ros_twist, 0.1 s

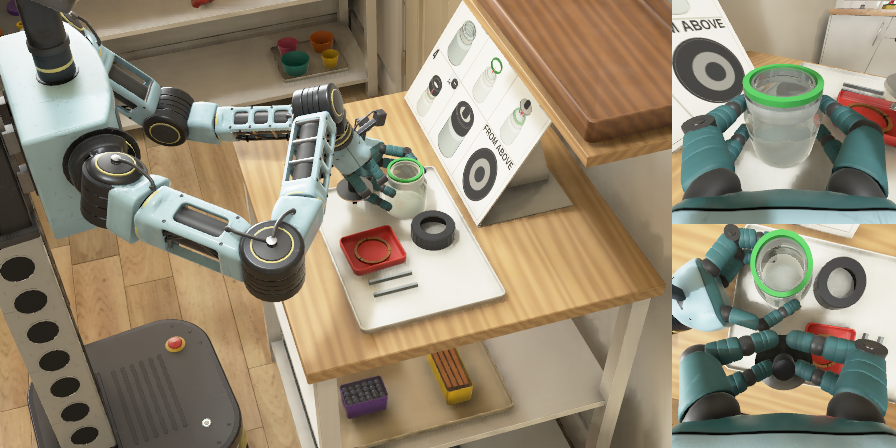R 506 -193 103, 38 4 -92, 10 -100 -1, 6, tips 19 -12 106, 19 10 105, -19 17 108, -19 -18 108. L 586 -179 48, 37 -90 -21, -92 -38 0, 66, tips 19 40 131, 19 -42 131, -19 -45 131, -19 43 131. Camera -4 -1359 1222, 26 67 -69, 92 -40 -5

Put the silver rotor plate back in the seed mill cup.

right_twist: {linear: {x: 0.204, y: -0.002, z: 0.077}, angular: {x: 0.01, y: -0.01, z: -0.62}}
right_gripper: {position: 0.006}
right_thumb: {thumb_x: 0.000, thumb_y: 0.000, thumb_z: 0.000}
right_index: {index_x: 0.000, index_y: -0.010, index_z: -0.011}
right_middle: {middle_x: 0.000, middle_y: 0.000, middle_z: 0.000}
right_ring: {ring_x: 0.000, ring_y: 0.015, ring_z: -0.010}
left_twist: {linear: {x: 0.000, y: 0.000, z: 0.000}, angular: {x: 0.00, y: 0.00, z: 0.00}}
left_gripper: {position: 0.051}
left_thumb: {thumb_x: 0.000, thumb_y: 0.000, thumb_z: 0.000}
left_index: {index_x: 0.000, index_y: 0.000, index_z: 0.000}
left_middle: {middle_x: 0.000, middle_y: 0.000, middle_z: 0.000}
left_ring: {ring_x: 0.000, ring_y: 0.000, ring_z: 0.000}
